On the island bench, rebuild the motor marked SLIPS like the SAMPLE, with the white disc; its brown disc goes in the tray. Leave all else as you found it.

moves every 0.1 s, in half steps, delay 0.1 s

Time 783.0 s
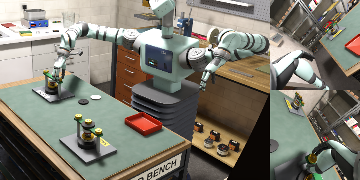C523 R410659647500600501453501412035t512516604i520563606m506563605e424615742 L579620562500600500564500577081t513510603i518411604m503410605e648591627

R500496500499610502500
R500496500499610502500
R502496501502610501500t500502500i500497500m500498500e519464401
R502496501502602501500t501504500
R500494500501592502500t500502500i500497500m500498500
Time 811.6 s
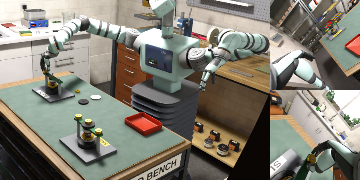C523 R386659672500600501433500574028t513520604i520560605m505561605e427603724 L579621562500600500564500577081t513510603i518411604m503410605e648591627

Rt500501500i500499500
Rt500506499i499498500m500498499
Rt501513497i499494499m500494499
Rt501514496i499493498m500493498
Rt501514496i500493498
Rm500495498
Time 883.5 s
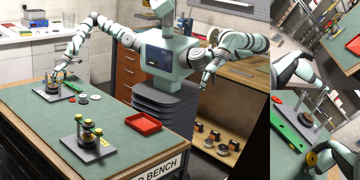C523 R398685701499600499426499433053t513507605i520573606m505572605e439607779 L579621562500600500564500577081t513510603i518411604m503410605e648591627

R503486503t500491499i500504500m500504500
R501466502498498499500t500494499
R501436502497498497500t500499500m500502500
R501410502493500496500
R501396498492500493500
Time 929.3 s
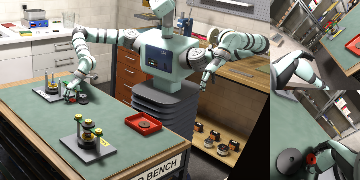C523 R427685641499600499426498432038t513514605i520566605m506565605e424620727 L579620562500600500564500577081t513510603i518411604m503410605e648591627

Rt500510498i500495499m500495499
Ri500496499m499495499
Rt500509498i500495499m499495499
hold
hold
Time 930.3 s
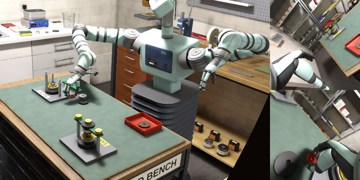C523 R427677641499600499426498432029t513519604i520561605m505561605e424616728 L579621562500600500564500577081t513510603i518411604m503410605e648591627

R496402505
R483404514
R468410522
R448432534
R430454546
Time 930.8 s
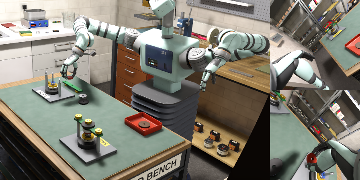C523 R422652644499600499426498432029t513519604i520561605m505561605e425605734 L579621562500600500564500577081t513510603i518411604m503410605e648591627

R421476553
R421490553
R430500546
R445506538
R465516525
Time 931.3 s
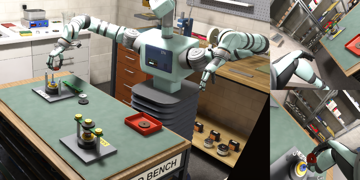C523 R402648657499600499426499432029t513519604i520561605m505561605e426605748 L579620562500600500564500577081t513510603i518411604m503410605e648591627

R483524514
R494516506
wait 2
R502496501
hold
R504500501e501492496
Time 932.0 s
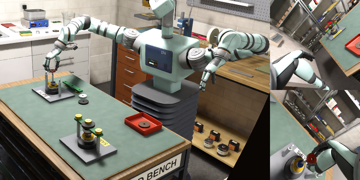C523 R398652660499600499426498432029t513519604i520561605m505561605e426606750 L579620562500600500564500577081t513510603i518411604m503410605e648591627

R503502503e501492496
R501502502e499500496
R501504502e499504498
R501504502e499504498
R501502502
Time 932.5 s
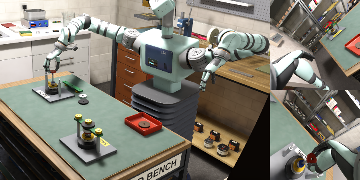C523 R398654660499600499426499432029t513519604i520561605m505561605e427606750 L579621562500600500564500577081t513510603i518411604m503410605e648591627

R501502502
R501502502
hold
hold
hold
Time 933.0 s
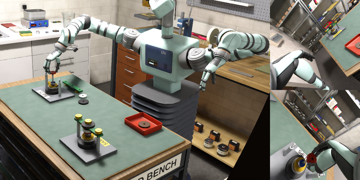C523 R399655660499600499426498432029t513519604i520561605m505561605e427606750 L579620562500600500564500577081t513510603i518411604m503410605e648591627

hold
hold
R502498501
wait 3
R503516503
R503536503
R501546502
R501546502
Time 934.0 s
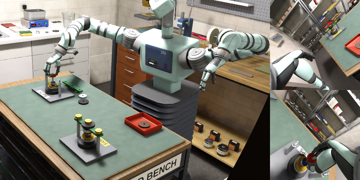C523 R399660660499600499426498433029t513520604i520561605m505561605e426607750 L579620562500600500564500577081t513510603i518411604m503410605e648591627

R501532502
R501518502t501507499m501496499
R502506501t500502500i500499500m500498500
Rt500499500i500501500m500501500
R501498502t500499500i500502500
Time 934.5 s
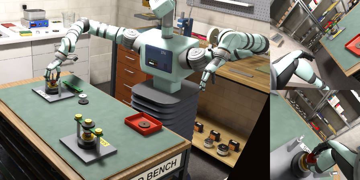C523 R399667660499600499426498433031t512518604i520562605m505562605e425610749 L579620562500600500564500577081t513510603i518411604m503410605e648591627

Rt500498500i500502500m500502500
Rt500498500i500503500m500503500
Rt500494500i500505500m500506500
Rt500494500
Rt500495500
Rt500497500i500502500
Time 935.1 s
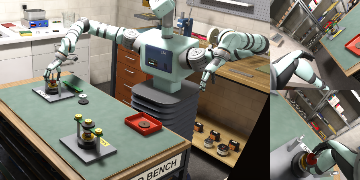C523 R399668660499600499426499432042t512513604i520567605m505568605e425611749 L579620562500600500564500577081t513510603i518411604m503410605e648591627

hold
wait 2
R501484502
R501468502
R501454502
R502446501t501497500i500502500m500502500
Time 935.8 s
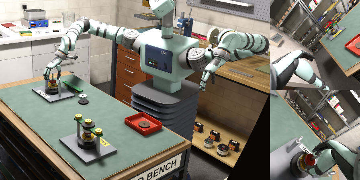C523 R399665660499600499426499432045t512511604i520568605m505569605e426609750 L579620562500600500564500577081t513510603i518411604m503410605e648591627

R502446501t501494500i500505500m500505500
R504446501
R516450501
R534458498
R561474493
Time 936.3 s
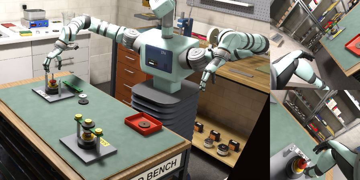C523 R400651660499600499426498432055t513506604i520573605m505573605e427605751 L579620562500600500564500577081t513510603i518411604m503410605e648591627

R584490492
R599498490
R603502490
R602520489
R593538490e496496457
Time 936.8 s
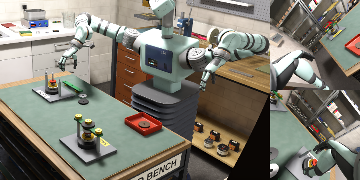C523 R423648657498600499426498433055t513505604i520573605m505573605e427602747 L579620562500600500564500577081t513510603i518411604m503410605e648591627

R569564494e491514460
R545586497e489536461
R523598501e488546469 Le499502498
R506594502
R499570502
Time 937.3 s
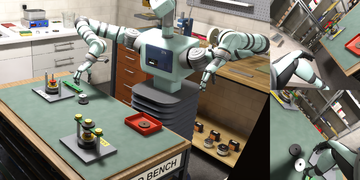C523 R439668655499600499426498433055t513505604i520573605m505573605e425608737 L579621562500600500564500577081t513510603i518411604m503410605e648591627

R501548504
R501524504
hold
hold
hold
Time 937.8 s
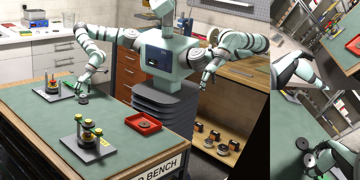C523 R439680655499600499426499433055t513505604i520573605m505573605e424615735 L579620562500600500564500577081t513510603i518411604m503410605e648591627

hold
hold
R499506502
R498516501t500505500i500496500m500497500
R498518501t500507500i500493500m500495500
R499516504
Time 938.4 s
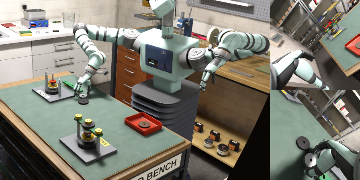C523 R439683655499600499426499432052t513507604i520571605m505572605e423616735 L579621562500600500564500577081t513510603i518411604m503410605e648591627

R501508504t500501500i500499500m500498500
Rt500505500i500498500m500498500
R501498502t500501500i500499500
Rt500503500
Rt500506500i500496500m500496500
Rt500511499i500494500m500495499
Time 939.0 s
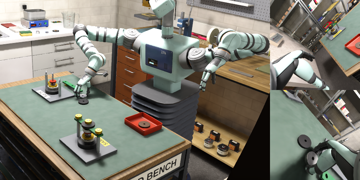C523 R439685655499600499426498433042t513513604i520566605m505568605e423618735 L579621562500600500564500577081t513510603i518411604m503410605e648591627

Rm500495499
Ri499494500m500496499
Rm500495500
Ri499494499m500495499
Rt501509498
hold
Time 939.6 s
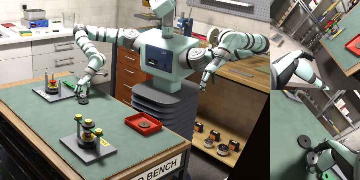C523 R439685655499600499426498433036t513515604i520564605m505564605e423618735 L579621562500600500564500577081t513510603i518411604m503410605e648591627

R499496502t501511498
R499486502
R501470502
R501442502
R499416502
R498400501
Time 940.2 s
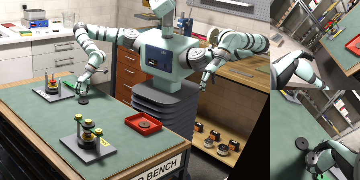C523 R439678655499600499426498432036t513515604i520564605m505564605e424614736 L579621562500600500564500577081t513510603i518411604m503410605e648591627

R493396502
R471402506
R448414507
R424438510
R404464513
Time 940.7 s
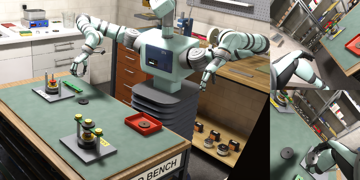C523 R433652655499600499426499432036t513515604i520564605m505564605e426602743 L579621562500600500564500577081t513510603i518411604m503410605e648591627

R395484514e503504526
R395494514e502504515
R408500514
R426506511
R450514508
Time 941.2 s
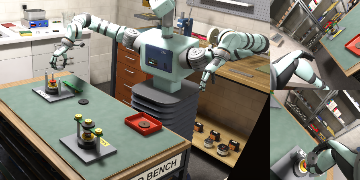C523 R404648659500600499426499432036t513515604i520564605m505564605e427604750 L579621562500600500564500577081t513510603i518411604m503410605e648591627

R474524505
R491518503t502511498i499494499
hold
hold
hold
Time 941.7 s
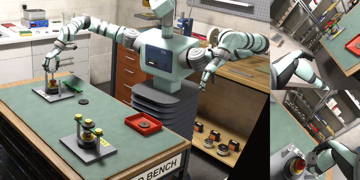C523 R398652659499600499426499432036t513515604i520564605m505564605e427605750 L579620562500600500564500577081t513510603i518411604m503410605e648591627

R503500503
R505502504
R505502504
R501502502
R501502502
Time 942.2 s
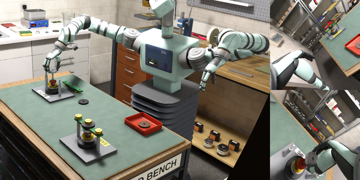C523 R399653660499600499426498432036t513515604i520564605m505564605e427606750 L579620562500600500564500577081t513510603i518411604m503410605e648591627

R501502502
R501502502
R502502501
R502500501
hold
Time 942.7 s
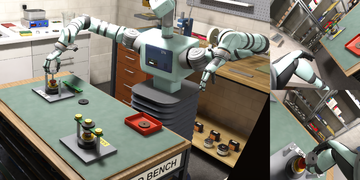C523 R399654660499600499426498432036t513515604i520564605m505564605e426606750 L579620562500600500564500577081t513510603i518411604m503410605e648591627

R501498502
hold
R501498502
R501512502
R501526502
R499534502
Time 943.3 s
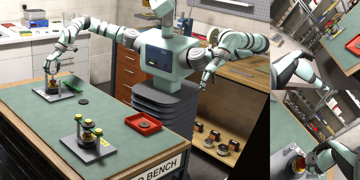C523 R399656660499600499426499433036t513515604i520564605m505564605e426607750 L579620562500600500564500577081t513510603i518411604m503410605e648591627

R501536502
R501528502
R501518502t500508499i500495499m500497499
Rt500503500i500498500m500499500
Rt500499500i500501500m500501500
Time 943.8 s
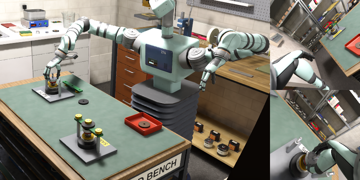C523 R398665660499600499426499432036t514515604i520564605m505565605e426610750 L579620562500600500564500577081t513510603i518411604m503410605e648591627

Rt500499500i500502500
Rt500498500i500502500m500502500
Rt500498500i500502500m500503500
Rt500494500i500505500m500506500
Rt500494500i500506500
hold
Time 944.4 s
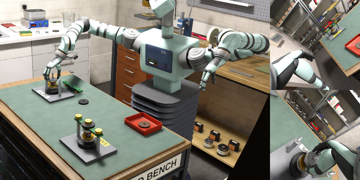C523 R399665660499600499426498432046t513510604i520569605m505570605e426610750 L579620562500600500564500577081t513510603i518411604m503410605e648591627

R502498501
hold
hold
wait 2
R501486502
R501474502
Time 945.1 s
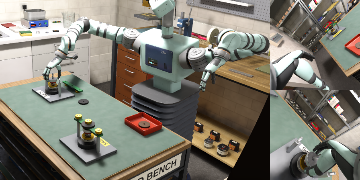C523 R399665660499600499426499433052t513507604i520572605m505572605e426610749 L579620562500600500564500577081t513510603i518411604m503410605e648591627

R499462502
R499454502t500504500i500497500m500497500
R501452502t500506500i500495500m500495500
R503452503i500495500
R513454512t500505500i500495500m500495500
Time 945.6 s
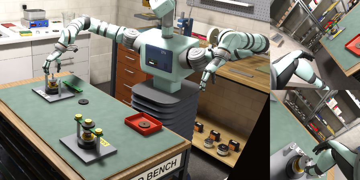C523 R399653660499600499426498433044t513511604i520568605m505568605e427606750 L579620562500600500564500577081t513510603i518411604m503410605e648591627

R524460524t499500500i500499500m501500500
R542476542t500504500i500498500m500498500
R558492555t500501500i500498500m500498500
R566510564t500502500m500499500
R566530564t500506500i500496500m500497500
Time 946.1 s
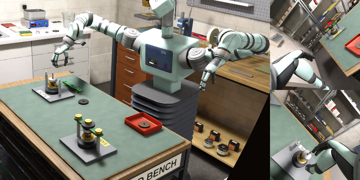C523 R409648669498600499426498433038t513514604i520565605m505565605e430603759 L579620562500600500564500577081t513510603i518411604m503410605e648591627

R555556552t500501500i500499500m500499500
R541578537t500505500i500497500m500497500
R523590522t500498500i500501500m500500501
R508590509
R503570503m500501500
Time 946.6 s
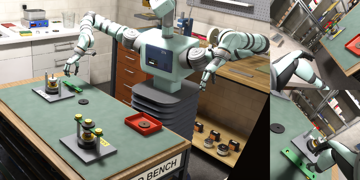C523 R420668680499600499426498433033t513517604i520563605m505563606e433604769 L579620562500600500564500577081t513510603i518411604m503410605e648591627

R501546502e491512489
R501522502e495500488
Re497500495
hold
hold
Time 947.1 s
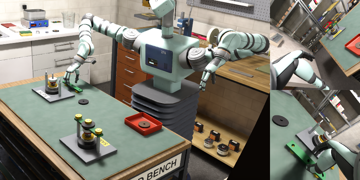C523 R420677680499600499426498433035t513515604i520564605m505564605e431607766 L579620562500600500564500577081t513510603i518411604m503410605e648591627

R501508502500498500500
R501518502500496500500t500503500i500497500m500497500
R501520502t500505500i500495500m500495500
R501516502i500495500m500495500
R501508502t500504500i500495500m500495500
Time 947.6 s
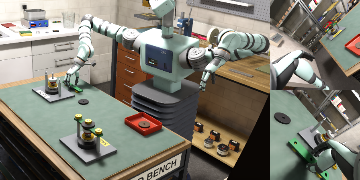C523 R420681680499600499427499431029t513519604i520560605m505560605e431609766 L579621562500600500564500577081t513510603i518411604m503410605e648591627

Rt500503500i500498500m500498500
Rt500501500i500498500m500498500
Rt500502500
Rt500506499i499496499m500496499
Rt500510497i499495498m500495498
Ri499495499m500495498
Rt501510497i500495499m500495498
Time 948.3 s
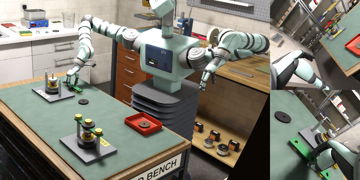C523 R420682680499600499427499431020t513523604i520556605m506556605e430609766 L579620562500600500564500577081t513510603i518411604m503410605e648591627

Rt501509498
hold
hold
R501486502
R501470502
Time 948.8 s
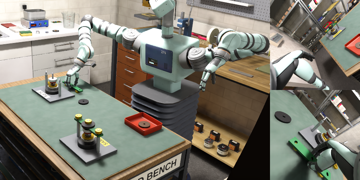C523 R420681680499600499427499431020t513523604i520555605m506556605e430609766 L579620562500600500564500577081t513510603i518411604m503410605e648591627

R502442501
R500418500
R497404497
R490398491
R472408477500502500500
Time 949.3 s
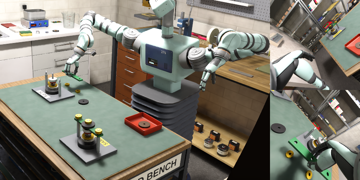C523 R420662679499600499427498431020t513523604i520555605m506556605e434604769 L579620562500600500564500577081t513510603i518411604m503410605e648591627

R454424459
R440450444
R431474437
R436492443e478506435
R447504453499502502500
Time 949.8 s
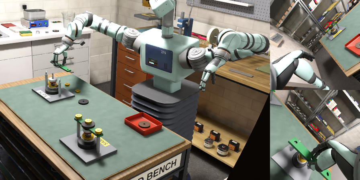C523 R405648666500600499427500432020t513523604i520555605m506556605e429603758 L579621562500600500564500577081t513510603i518411604m503410605e648591627

R467516471
R483526488
R492520498
hold
hold
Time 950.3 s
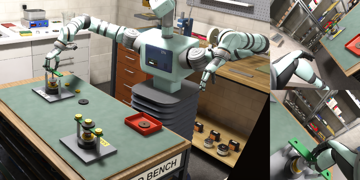C523 R398653660499600499426499432020t513523604i520555605m506556605e427605750 L579620562500600500564500577081t513510603i518411604m503410605e648591627

hold
R502500501500502500500
R502502501
R501502502
R501502502
R501502502
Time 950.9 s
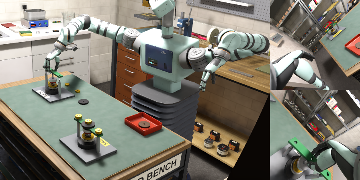C523 R398654659499600499426499433020t513523604i520555605m506556605e426606750 L579621562500600500564500577081t513510603i518411604m503410605e648591627

R501502502
R501502502
R501502502
hold
hold
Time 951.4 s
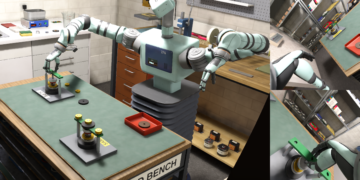C523 R398655660499600499426499433020t513523604i520555605m506556605e426606750 L579620562500600500564500577081t513510603i518411604m503410605e648591627

R501498502
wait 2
R499500502
R500504500t502510498m499495499
R502504501
R501502502
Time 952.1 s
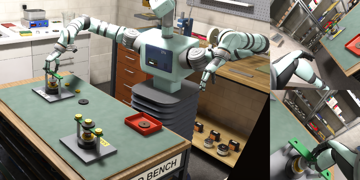C523 R398656659499600499426499433020t513523604i520555605m506556605e426607750 L579620562500600500564500577081t513510603i518411604m503410605e648591627

R501502502
R501502502
hold
hold
hold
